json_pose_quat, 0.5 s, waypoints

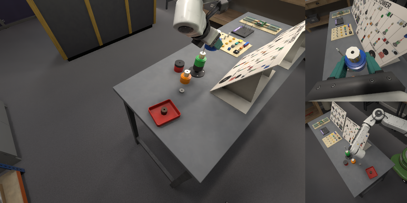R 782 -358 239, -3 -80 -60, -100 3 0, 55. Base. Head -36 54. Camera 502 152 546, 48 -34 -81, -59 -81 0
{"arm": {"position": [0.782, -0.358, 0.239], "rotation": [0.322, 0.623, -0.642, 0.309], "gripper": 0.055}, "base": [0.000, 0.000, 0.000], "head": [-0.627, 0.943]}

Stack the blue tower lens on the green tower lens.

{"arm": {"position": [0.837, -0.407, 0.281], "rotation": [0.318, 0.629, -0.636, 0.314], "gripper": 0.047}, "head": [-0.626, 0.943]}
